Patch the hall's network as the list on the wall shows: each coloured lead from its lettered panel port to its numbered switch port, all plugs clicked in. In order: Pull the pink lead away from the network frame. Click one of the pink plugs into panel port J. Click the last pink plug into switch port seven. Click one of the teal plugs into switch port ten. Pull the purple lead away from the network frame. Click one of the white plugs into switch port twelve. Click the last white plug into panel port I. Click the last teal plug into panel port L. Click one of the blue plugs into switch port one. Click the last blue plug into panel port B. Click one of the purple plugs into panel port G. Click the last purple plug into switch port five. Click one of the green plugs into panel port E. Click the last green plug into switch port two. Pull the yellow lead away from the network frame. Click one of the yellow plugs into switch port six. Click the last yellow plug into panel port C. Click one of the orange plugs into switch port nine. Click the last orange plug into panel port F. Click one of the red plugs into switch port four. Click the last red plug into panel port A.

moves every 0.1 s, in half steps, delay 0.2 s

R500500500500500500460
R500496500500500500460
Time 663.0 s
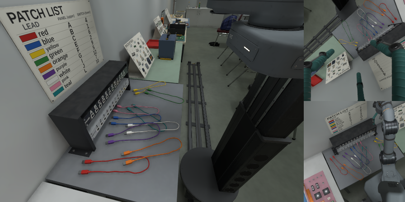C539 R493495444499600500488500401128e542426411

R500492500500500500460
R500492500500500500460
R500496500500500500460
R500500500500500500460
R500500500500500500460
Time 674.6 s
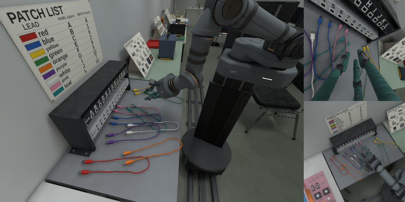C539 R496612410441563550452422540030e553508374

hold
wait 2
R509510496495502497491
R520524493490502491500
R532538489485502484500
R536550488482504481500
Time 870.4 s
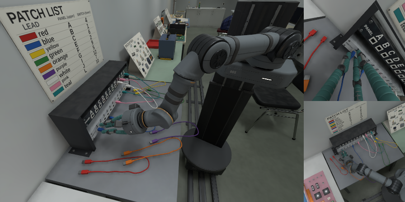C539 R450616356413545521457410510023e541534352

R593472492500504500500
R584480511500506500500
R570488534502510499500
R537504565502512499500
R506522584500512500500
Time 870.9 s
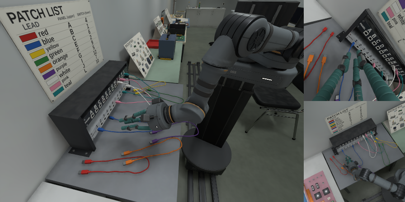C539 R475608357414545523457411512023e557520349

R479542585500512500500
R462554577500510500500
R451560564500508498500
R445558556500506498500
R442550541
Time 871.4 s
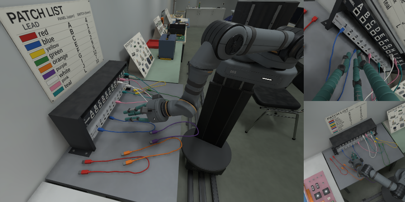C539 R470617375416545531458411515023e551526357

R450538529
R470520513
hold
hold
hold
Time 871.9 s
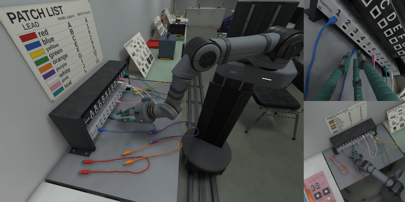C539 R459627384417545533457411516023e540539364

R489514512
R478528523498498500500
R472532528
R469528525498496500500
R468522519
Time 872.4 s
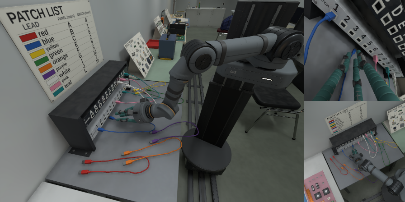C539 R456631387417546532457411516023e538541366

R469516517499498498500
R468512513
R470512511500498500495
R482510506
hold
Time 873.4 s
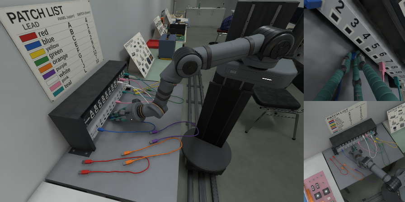C539 R446637392416546530456411516018e532549373

hold
hold
hold
hold
hold
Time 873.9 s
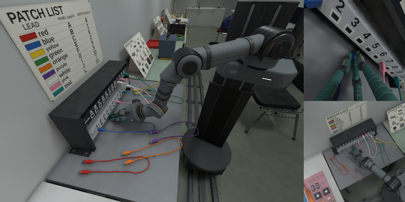C539 R446637392416546530456411516016e532549373

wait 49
R523496491
R548492483
R561484478500502500500
R559474478500502500500
R549452477
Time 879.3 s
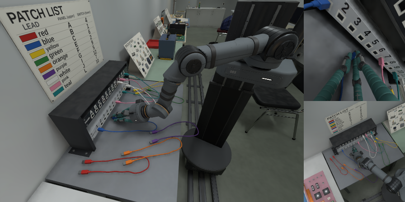C539 R452636390416547529456412516016e535547371

R537426476
R523410465500498500500
R510406451502494500500
R501410440502492500500
R497412437502492500500
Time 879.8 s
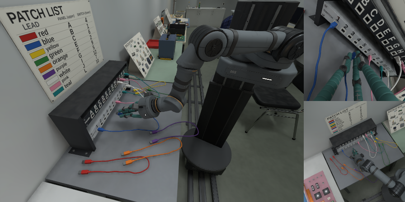C539 R463616380416547527456412515016e545526365

R495414437500490500500
R492422442500492500500
R476446457500492500500
R459474475500494500500
R448502495
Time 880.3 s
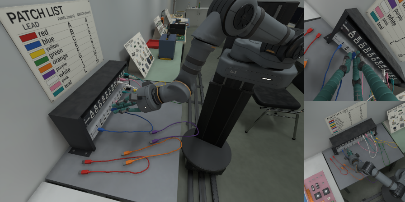C539 R461596365414547521455412511016e552510358

R451518504
R472516505
hold
hold
hold
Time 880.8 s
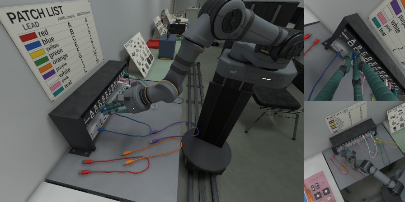C539 R451597365414547519455412510016e546513359

hold
hold
hold
R494500500500498500500
R485502502501496502500
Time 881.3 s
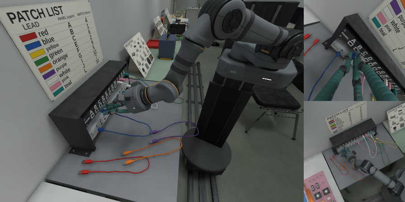C539 R452597365414547519455411510016e546513360

R485502502501496502500
R489500503
R491498502
R491500502
hold
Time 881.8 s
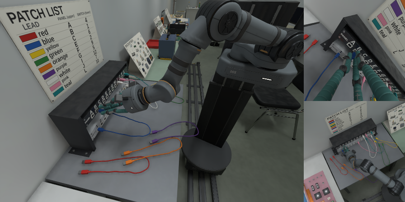C539 R449598365413545518455411509016e545515361

hold
R496500501
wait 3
R491500502
R487500503
R484500504
R484500504
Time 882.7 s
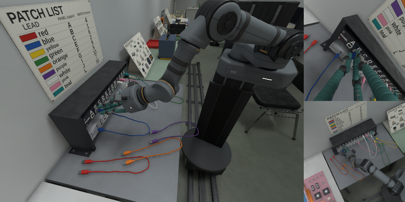C539 R448598365413546518455411509016e544515361

R483500504
R480500505
R478500505
R478500505
R480500505
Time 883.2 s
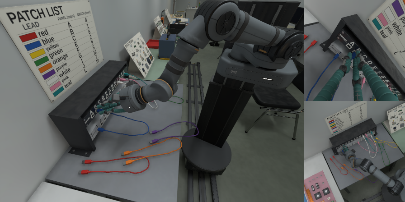C539 R447598366413546518454411509016e543515361

hold
R480498505
R478498505
R476498506
R474498506
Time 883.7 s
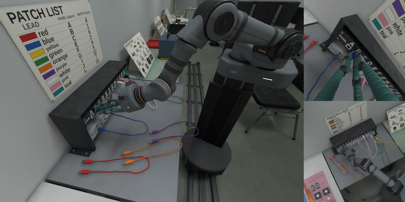C539 R446598366414547518454412509016e542515361

R471500507
R471500507
R471498507
R494504500500500500500
hold
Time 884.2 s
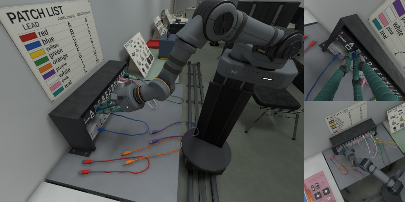C539 R445598366414547518454412509016e541515362

hold
hold
hold
hold
hold
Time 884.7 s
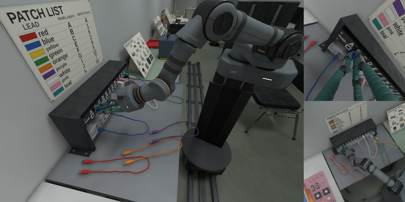C539 R445598366414547518454412509016e542515362

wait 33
R498502500
hold
hold
hold
R498502500500500500510
R498502500500500500507
hold
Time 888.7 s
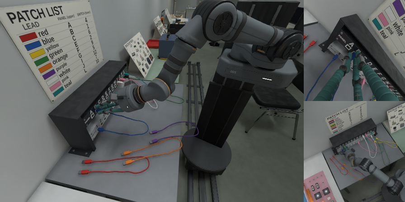C539 R445598366414547518454412509016e542515362

hold
R502498500
R517488496
R540478489
R568470484
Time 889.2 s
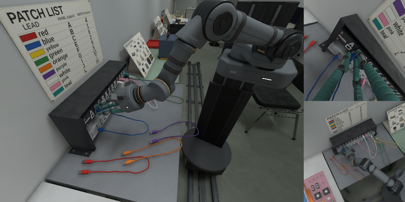C539 R446598366414547518454412509023e543514361

R587472483500500500507
R598484481500498498500
R598502486500498498500
R597522493500492500500
R595538501500488500500
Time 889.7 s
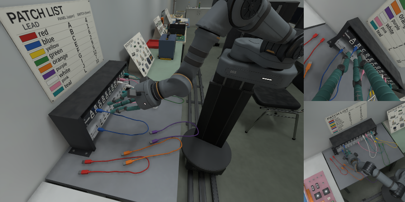C539 R466592362413548516453412508030e558504358

R590550510502482500500
R584558517502480500500
R582564519500478500500
R580564518499476498500
R581562516499476496500
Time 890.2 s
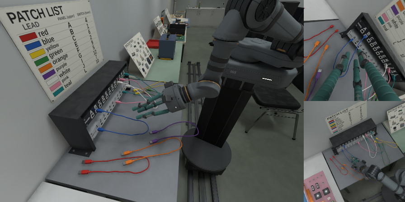C539 R491603364412547503453412501030e565512365

R582560517500476494500
R581558512500478492500
R574556508502482492500
R547556503500490500500
R515552500498496510500
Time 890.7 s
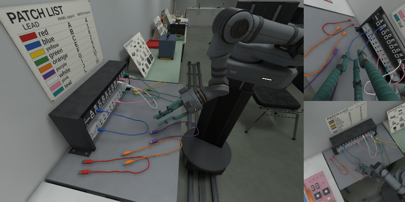C539 R512619368415551484450414491030e564525380

R500532498498498510500
R500510500
hold
hold
R481508501500498498500
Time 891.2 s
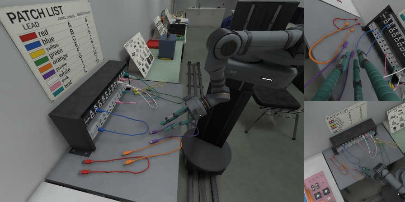C539 R516628368414546480455411490030e564536382

R463518501500496500500
R456524501502494500500
R464528503
R477528500500496498500
R492528500500498498490
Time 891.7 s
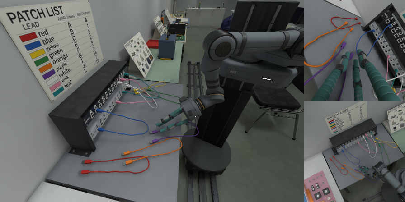C539 R509632368414547478455411488030e560540385

R498520501
R502512500
hold
hold
R500500500500500500480
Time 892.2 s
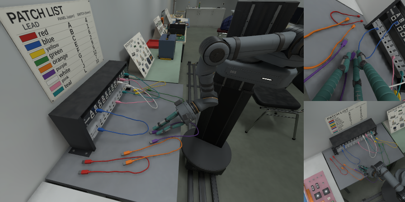C539 R507637368415547478455412487020e559544385

hold
hold
hold
hold
hold
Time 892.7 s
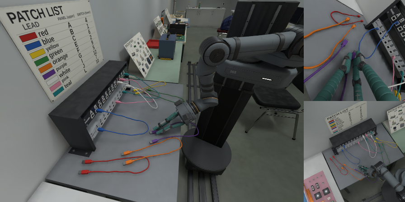C539 R507637368415547478455412487016e559544385

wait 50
R504500501
R519498505
R537492509
R544482513501500496500
R540474512502500490500
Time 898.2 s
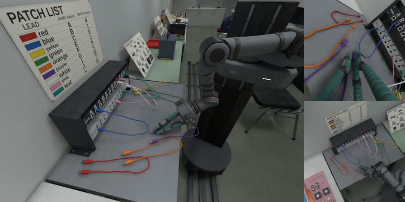C539 R510637369415547478455412487016e561544387

R527464507504500483500
R517456504506500477500e470406505
R512456503507500473500
R508462502506498477500e495406497
R508476502503498486500
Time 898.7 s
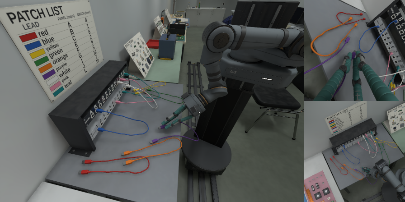C539 R518629371421558480444418484016e559530388

hold
hold
R496500499
hold
hold
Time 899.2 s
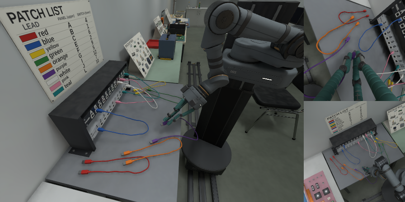C539 R519624372428567481436426482016e558517387

hold
hold
R480486514500506502500
R458472529500514506500
R440456543500520510500
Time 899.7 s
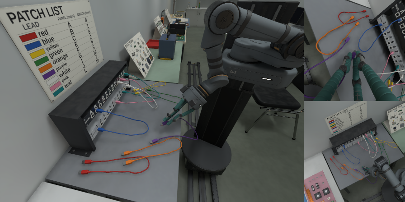C539 R519623372428567481436425482016e558516387

R433444553499524514500
R432436559500526516500
R433432562500530516500
R435430560500530516500
R436432558502530517500
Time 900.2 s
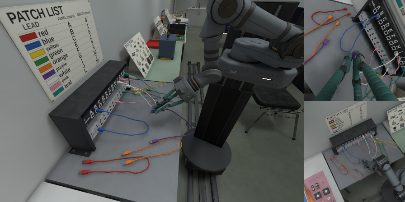C539 R502609385418558497442418495016e560506388

R430438559502528517500
R422448555500524515500
R410468546500516510500
R405486534500508506500
R414504524
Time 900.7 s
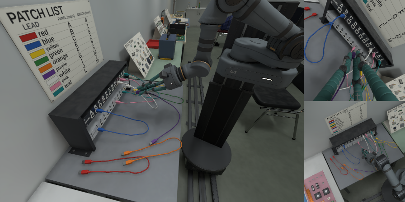C539 R483593400413546517455411508016e558501386

R427518519500500500500
R441524514500500500500
R452526511
R474518504
R492506500
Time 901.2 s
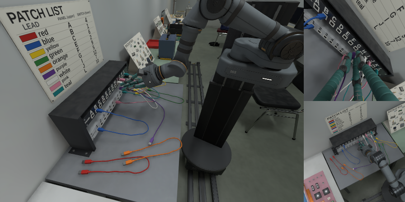C539 R462596406413545520456411510016e547509388

hold
hold
hold
hold
R498502501499500498500
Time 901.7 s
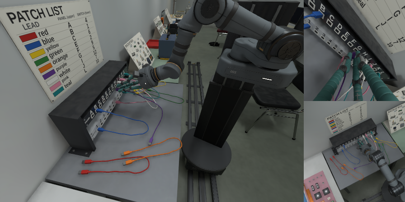C539 R460597406413545520456411509016e546509388

R493502502497500497500
R489500503497500497500
R489500501
R491500502
R493500502
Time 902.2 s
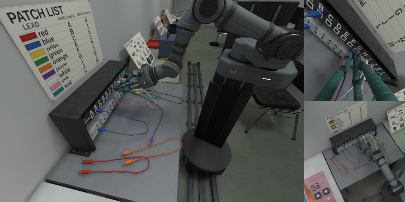C539 R458597407414547519455412511016e545509389

hold
R496500501
hold
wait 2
R496500501
R491500502
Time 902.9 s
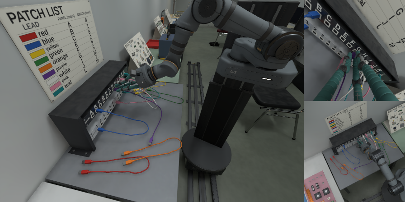C539 R457597407414547519454412511016e545509389

R487500503
R484500504
R484500504
R481498503
R478498505
R478500505
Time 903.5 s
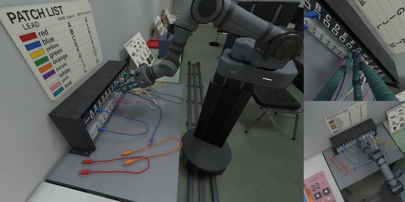C539 R457598407414548519454412511016e544509389

R478500507
R476500506
R474500506
R473500508
R473500508
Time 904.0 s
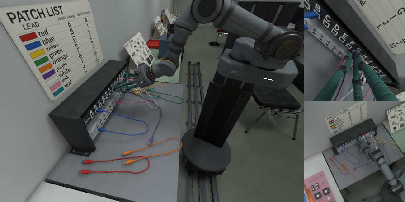C539 R456598407414548519453412512016e543509389

R471500507
R471500507
R494504500500500500500
R496502501501500502500
hold
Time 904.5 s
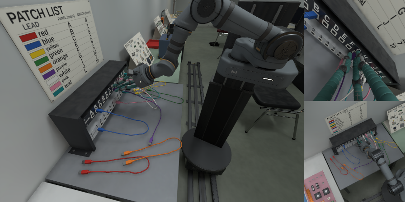C539 R455598407415549519453413512016e543509390

hold
hold
hold
hold
hold
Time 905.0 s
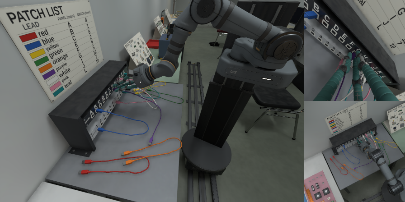C539 R455598407414548519454412511016e543509389

R493498502500500502500
R491498504
R489498503
R486498505501500504500
R484498504
R482498506
R478498505
R476498506
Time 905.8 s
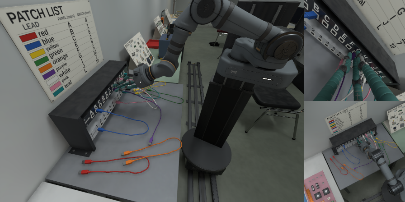C539 R455598407414548519454412512016e543510390

R474498506
R471498507
R469498507
R478498507
R474498506
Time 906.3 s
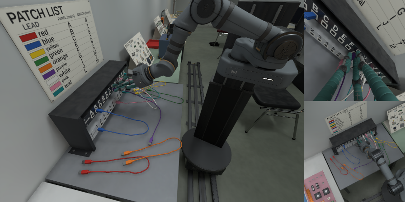C539 R454598408414548519454412512016e542510390

R471498507
R469498507
R467498508
R494506500500500500500
hold
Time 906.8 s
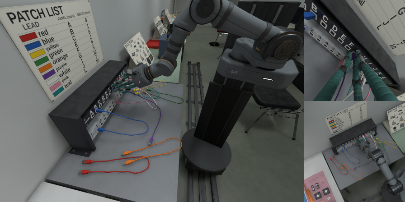C539 R454598408415548519453412512016e542510390

hold
hold
hold
hold
hold
